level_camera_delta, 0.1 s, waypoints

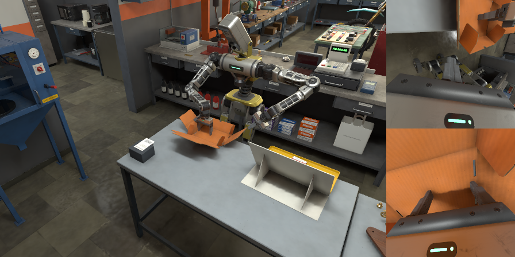R 55 1068 1542, 0 100 0, -81 0 58, 90. L 358 989 1462, -57 77 31, -45 -60 66, 0. Base. Camera 1883, -2 56 83, 100 3 0

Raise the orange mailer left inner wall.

R500510500500500499501 L494495503497510498501 B500500500
